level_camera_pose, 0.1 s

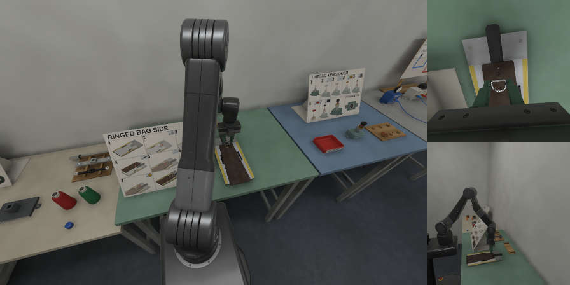R 76 644 610, -1 100 0, 98 1 19, 32. Base. Head -14 47. Camera 721, 0 73 68, 100 0 0
R519661403499600500598501519032 B500500500 E500500

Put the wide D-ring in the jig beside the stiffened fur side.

R521664397499600500597501525000
